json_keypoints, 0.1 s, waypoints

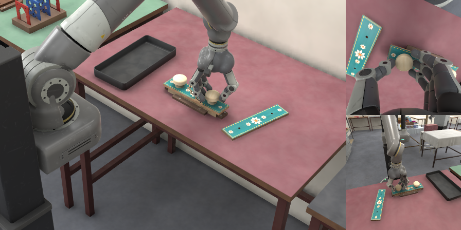R 647 -55 871, 0 -1 -100, -32 95 0, 43, tips 0 -32 176, 30 27 177, 0 34 179, -30 26 177. Base. Camera -556 -960 1988, 58 52 -63, 69 -73 3
{"arm": {"points": [647.8, -54.9, 991.1, 657.4, -85.4, 871.3, 637.3, -25.6, 871.0], "thumb": [0.0, -32.2, 176.1], "index": [30.3, 26.9, 177.5], "middle": [0.0, 34.1, 178.7], "ring": [-30.3, 26.3, 177.3]}, "base": [0.0, 0.0, 0.000]}

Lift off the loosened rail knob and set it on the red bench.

{"arm": {"points": [647.1, -55.5, 991.1, 663.7, -72.2, 871.1, 629.7, -39.2, 871.1], "thumb": [0.0, -25.8, 174.7], "index": [30.3, 26.3, 177.6], "middle": [0.0, 24.5, 176.7], "ring": [-30.3, 26.1, 177.3]}}
